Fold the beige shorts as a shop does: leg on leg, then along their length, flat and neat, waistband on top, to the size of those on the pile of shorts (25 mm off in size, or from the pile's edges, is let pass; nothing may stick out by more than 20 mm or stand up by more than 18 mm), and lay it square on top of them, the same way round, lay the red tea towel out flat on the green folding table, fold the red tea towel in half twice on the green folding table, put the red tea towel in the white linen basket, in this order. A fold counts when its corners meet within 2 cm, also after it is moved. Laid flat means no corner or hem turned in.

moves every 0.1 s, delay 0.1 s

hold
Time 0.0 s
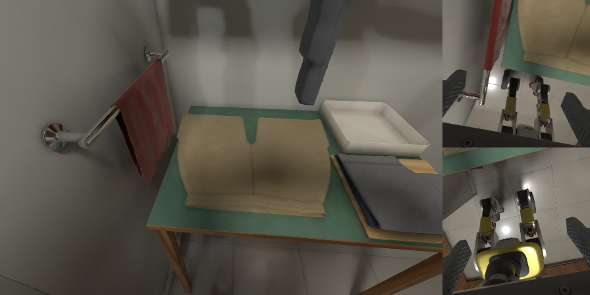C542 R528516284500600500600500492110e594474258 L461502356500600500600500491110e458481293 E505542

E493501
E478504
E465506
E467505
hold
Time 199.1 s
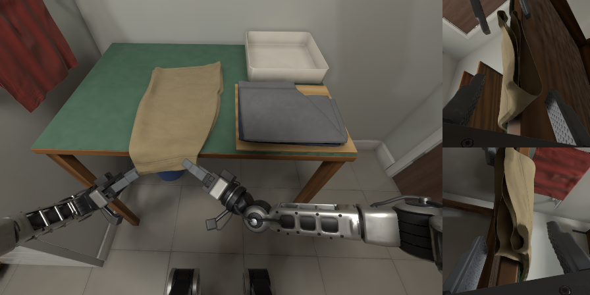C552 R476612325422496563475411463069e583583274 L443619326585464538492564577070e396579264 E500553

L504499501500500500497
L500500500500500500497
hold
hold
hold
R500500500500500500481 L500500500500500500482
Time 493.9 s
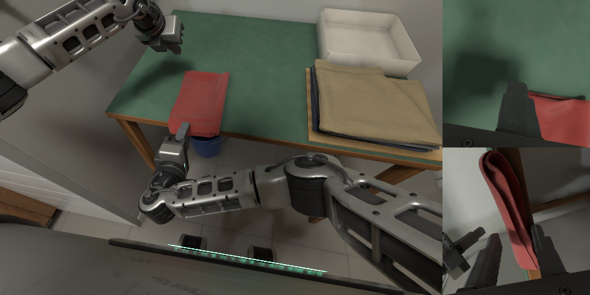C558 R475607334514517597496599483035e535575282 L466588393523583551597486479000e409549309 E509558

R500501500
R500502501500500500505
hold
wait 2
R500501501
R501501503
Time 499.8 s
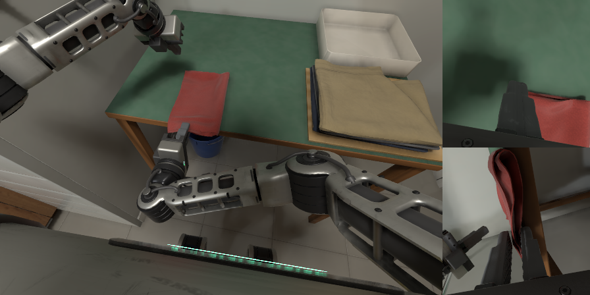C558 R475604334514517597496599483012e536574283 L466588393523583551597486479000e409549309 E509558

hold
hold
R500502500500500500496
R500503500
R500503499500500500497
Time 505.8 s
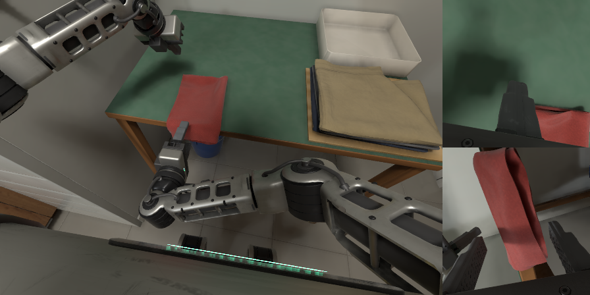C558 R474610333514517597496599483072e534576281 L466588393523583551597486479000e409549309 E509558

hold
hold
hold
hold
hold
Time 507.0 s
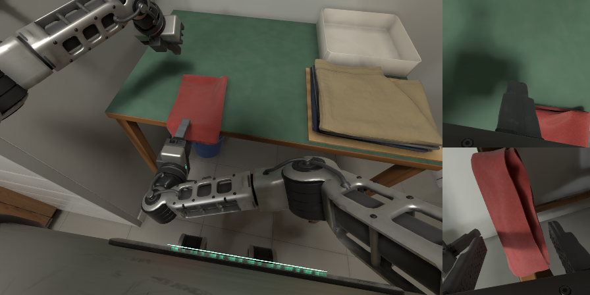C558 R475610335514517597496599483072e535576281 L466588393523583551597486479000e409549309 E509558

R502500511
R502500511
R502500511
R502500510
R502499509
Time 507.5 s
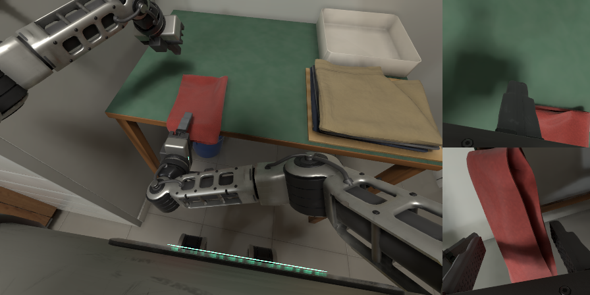C558 R476610341514517597496599483075e535575282 L466588393523583551597486479000e409549309 E509558

R502499508
R502500506
R501500503
hold
hold
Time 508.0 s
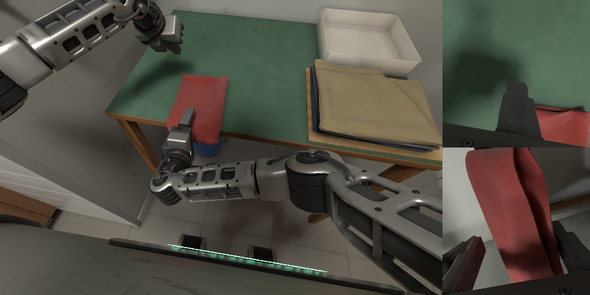C558 R477610344514517597496599483075e536574283 L466588393523583551597486479000e409549309 E509558

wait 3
R499500499500500500497
R499500498500500500496
R499499496
R499499496500500500497
R499499496
R499499495500500500497
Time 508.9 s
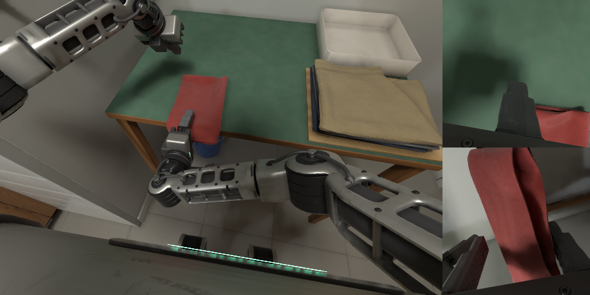C558 R477610343514517597496599483068e536574283 L466588393523583551597486479000e409549309 E509558

R499498495
R499498495500500500496
R499498495
R499498494500500500496
R499498494
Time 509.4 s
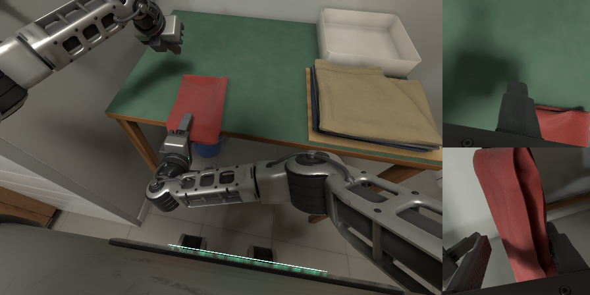C558 R476609340514517597496598483061e536574283 L466588393523583551597486479000e409549309 E509558

R499498494500500500495
R498498495
R499498495500500500496
R499497495
R499497496500500500497
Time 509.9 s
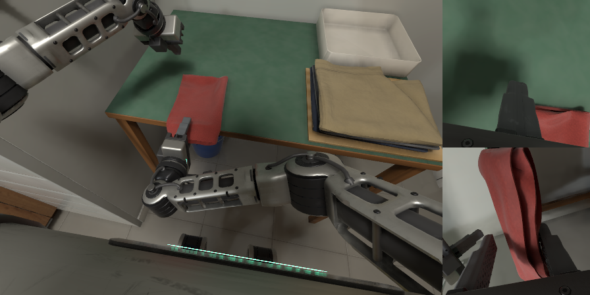C558 R475608337514517597496598483048e536575282 L466588393523583551597486479000e409549309 E509558

R499497497
R499497497500500500497
R500497498
R500498499
R500499499
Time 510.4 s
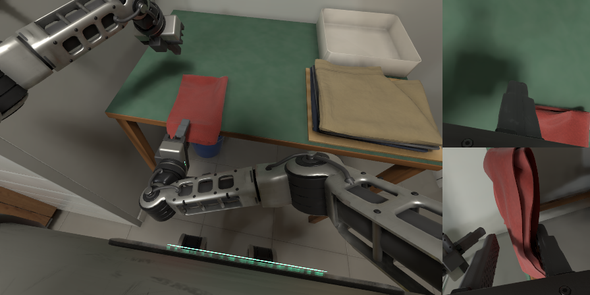C558 R475606335514517597496598483042e536574283 L466588393523583551597486479000e409549309 E509558

hold
hold
hold
R499499500500500500497
R499499499500500500494
R500499499500500500496
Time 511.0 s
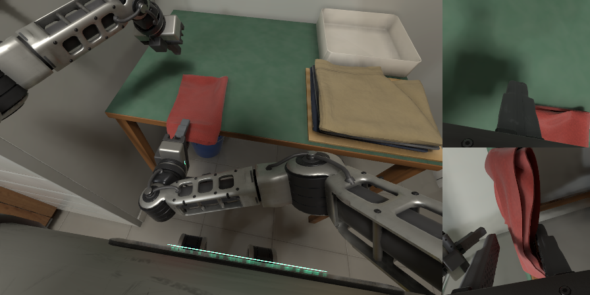C558 R475606335514517597496598483039e536574283 L466588393523583551597486479000e409549309 E509558

R500499498500500500494
R500498498
R499498498500500500494
R500498499
R500498499500500500494
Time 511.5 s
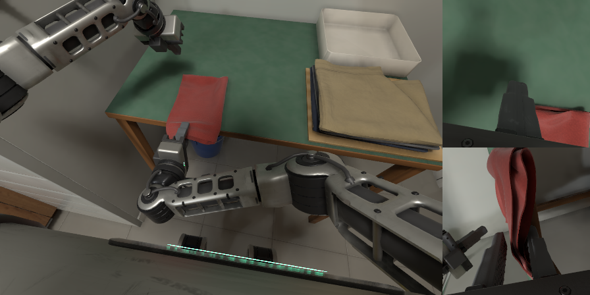C558 R475605334514517597496598483024e536574283 L466588393523583551597486479000e409549309 E509558

R500498499
hold
hold
hold
R499500499
R499500498500500500496
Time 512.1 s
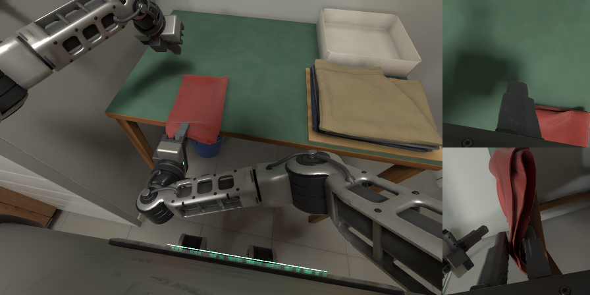C558 R475604334514517597496598483018e536574283 L466588393523583551597486479000e409549309 E509558

R500501497
R500501497500500500497
R500501498500500500497
R499501499
hold
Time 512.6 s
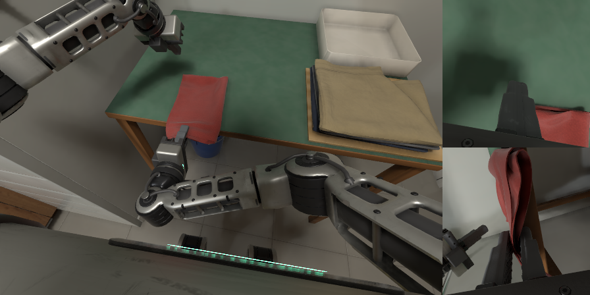C558 R474604332514517597496598483011e536575282 L466588393523583551597486479000e409549309 E509558

hold
hold
R500501499500500500497
R500502499500500500497
R500502499500500500497
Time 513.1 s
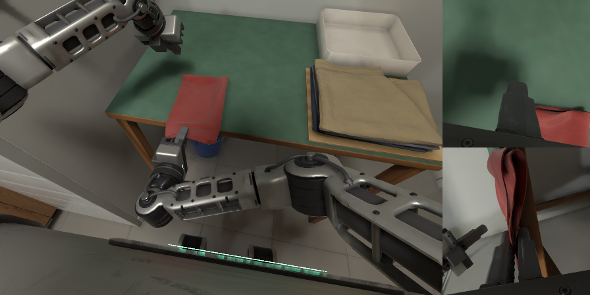C558 R474605332514517597496598483006e535575282 L466588393523583551597486479000e409549309 E509558

R500502500
hold
hold
hold
R500500500500500500504
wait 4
R501495501499501501500 L500499501
R501489502498501501500
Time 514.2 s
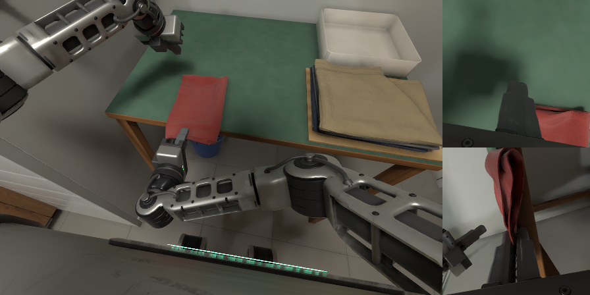C558 R474606332514518597496598483004e535575282 L466588393523583551597486479000e409549309 E509558

R501486503497501500500 L501498502
R502486503496501500500 L501498502
R503484504496501501500 L500497502
R503483504496501501500 L500497502
R503481504495502501500 L501497503
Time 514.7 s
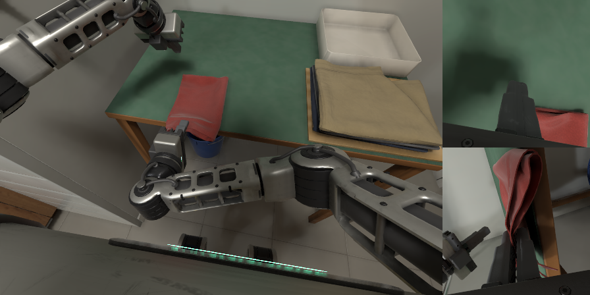C558 R475598333515524596494597477004e537572285 L466587394523583551597486479000e410548309 E509558

R503480505495502501500 L501497503
R504480505494503501500 L500497503
R505479506494504501500e500484512 L500496503
R505478506494504501500e500478515 L500496503
R506477507493504502500e500477514 L501496503
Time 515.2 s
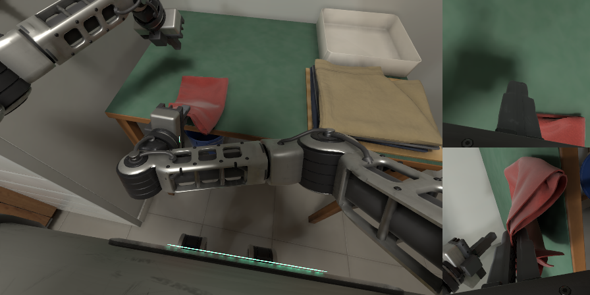C558 R477588336519534592491594467004e539566290 L466585396523583551597486479000e411548310 E509558

R507477507492505502500e501477513 L501496503
R508476507492505502500e502476513 L500496504
R508475506493504502500e502476512 L500496504
R508476506493504502500e503477510 L501496503
R506485504495503501500e501485506
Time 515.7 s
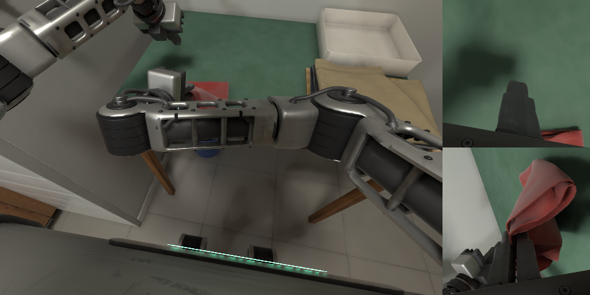C558 R481574340525547585485588456004e539553297 L466583398523583551597486479000e413546311 E509558

hold
R500500500
hold
hold
hold
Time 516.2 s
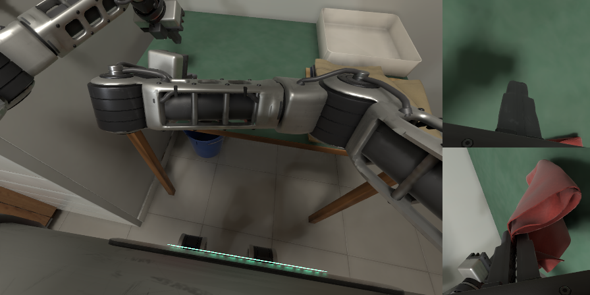C558 R482571341527551582483586452004e540550299 L467582398523583551597486479000e413546312 E509558

hold
hold
hold
hold
hold
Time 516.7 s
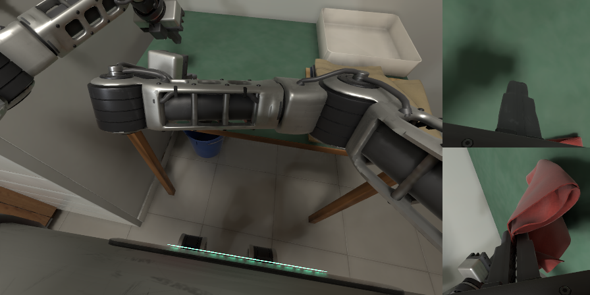C558 R482571341527551582483586452004e540550298 L467582398523583551597486479000e413546312 E509558

hold
hold
hold
R504489503497502501500e501489504 L500498502
R509478506494505502500e503472509 L500496504
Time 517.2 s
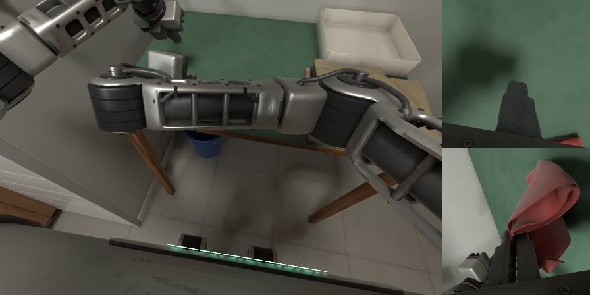C558 R483570341527551582483586452004e540550298 L467582398523583551597486479000e413546312 E509558

R511473506493507503500e505459511 L501495504
R512473506493507503500e505457509 L501495504
R513473506493507503500e506460506 L501495504
R513473505493508503500e506464504 L501495504
R514474505494508503500e505468501 L501496504e503500502
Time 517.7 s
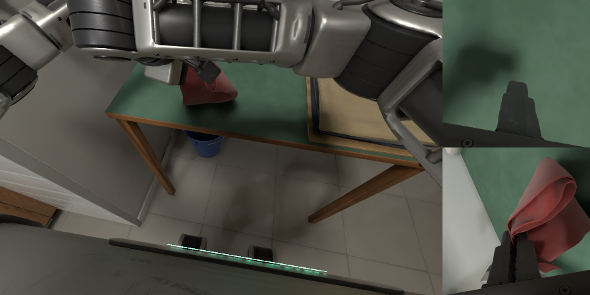C558 R489556344533562571472578444004e542531303 L467580401523583551597486479000e415545313 E509558

R514475505494507502500e506471500 L500496504e503498501
R515475504494507502500e506472499 L500495504
R515476504494508502500e505475498 L501496503
R514478504495508503500e505476497 L501497503
R514479503497508503500e506475496 L501496504
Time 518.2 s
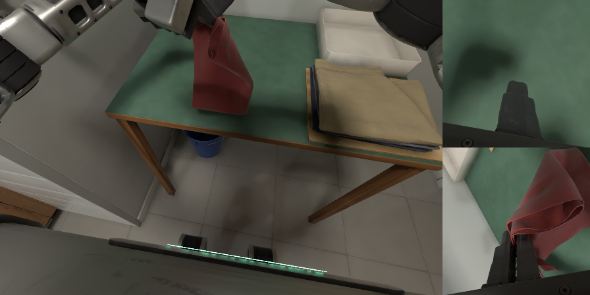C558 R497542346540571558460570441004e545515303 L467578402523583551597486479000e417544314 E509558

R514480503498508502500e504479496 L501495504
R515481503498508501500e504480495 L500496503
R514482502498508501500e504481495 L500497503
R514483502499508502500e504482495 L500496503
R514484502499508502500e504484495 L501496503
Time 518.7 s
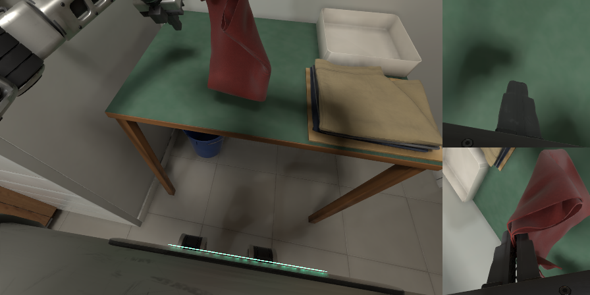C558 R505532348545575549449566445004e548503300 L468576404523583551597486479000e419542315 E509558

R513485502498507501500e503485494 L501497503
R512486502498506501500e502487495 L501497503
R512488501499506501500e503488495 L500497502
R511489501499506501500e503489495 L500498502
R510490501499506501500e502490495 L500498502
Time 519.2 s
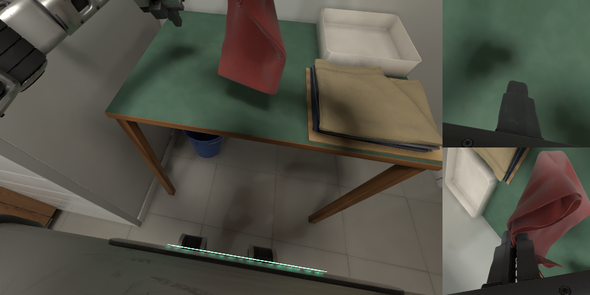C558 R511524348549577541441564451004e550495298 L468574406523583551597486479000e420541316 E509558

R510491501499505501500e502491496 L500498502
R508492500499504501500e503493496 L500498501
R505495500e502495497
hold
hold
